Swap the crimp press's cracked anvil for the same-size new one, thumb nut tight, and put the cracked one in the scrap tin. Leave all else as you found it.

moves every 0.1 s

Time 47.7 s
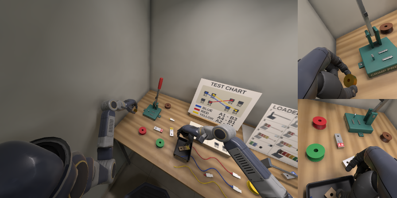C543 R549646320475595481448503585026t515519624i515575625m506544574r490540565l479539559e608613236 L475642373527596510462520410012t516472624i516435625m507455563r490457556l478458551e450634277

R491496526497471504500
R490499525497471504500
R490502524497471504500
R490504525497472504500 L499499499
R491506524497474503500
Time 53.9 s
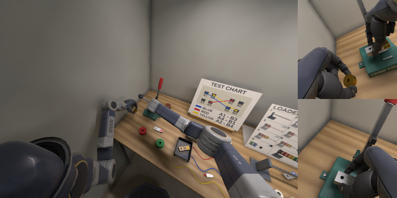C543 R502647382468593519550499587008t515531624i515563625m507545563r490542556l478542551e562595293 L475642373527596510462520410011t515472624i516435625m507455563r490457556l478458551e450634276

R500500498500501499500
R500501497499501498500
R500501497
R502501498499500501500
R502502499499500504500
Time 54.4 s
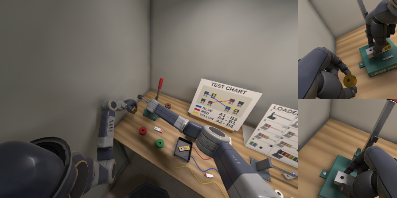C543 R502648381469593518551500586008t515531624i515563625m507545563r490542556l478542551e562595293 L475642373527596510462520410011t515472624i516435625m507455563r490457556l478458551e450634276

R503502500499500504500
R502503499499501503500
R501503498
R501503498
R501502498500501500500
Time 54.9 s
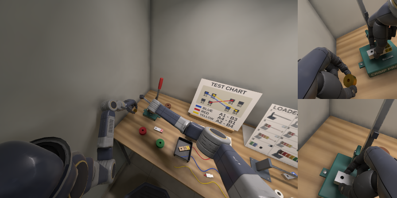C543 R502650381465592517551504586008t515531624i515563625m507545563r490542556l478542551e562597292 L475642373527596510462520410011t515472624i516435625m507455563r490457556l478458551e450634276

R500503498500502499500
R500503498499501498500
R499503499499501497500
R499502499498502496500
R499502498498501496500
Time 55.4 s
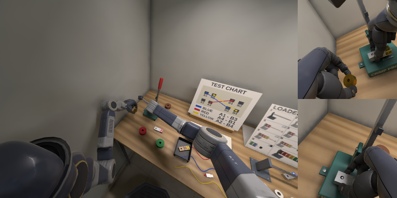C543 R502653381469594516554503584008t515531624i515563625m507545563r490542556l478542551e558596293 L475642373527596510462520410011t515472624i516435625m507455563r490457556l478458551e450634276

R500502499
R501502499500499499500
R501500499500496500500
R501499499500494500500
R501499500500493500500
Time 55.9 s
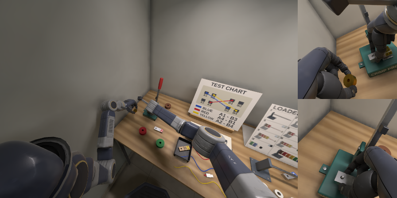C543 R502654381470595514550503587008t515531624i515563625m507545563r490542556l478542551e558596293 L475642373527596510462520410011t515472624i516435625m507455563r490457556l478458551e450634276

R501499500501493500500
R501499499501494500500
R501499499502498501500
R500500498503504501500
R500500497504507500500
